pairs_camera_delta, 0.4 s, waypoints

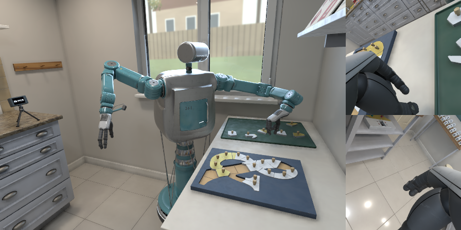R -330 132 1034, 2 94 33, -6 33 -94, 96, tips 15 -12 123, 21 106 124, 4 106 125. L 569 100 1158, 5 96 28, 96 -12 24, 9, tips 15 -30 125, 15 -64 125, 7 -44 74. Base. Camera 527, -4 -96 -28

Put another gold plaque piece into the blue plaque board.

L: position x=+28 y=-42 z=+145 rotation rx=+1.2 ry=+27.7 rz=+8.2 thumb thumb_x=+0 thumb_y=+0 thumb_z=+0 index index_x=+0 index_y=+0 index_z=+0 middle middle_x=+0 middle_y=+0 middle_z=+0 | base forward=+0 left=+0 turn_left=+0.0
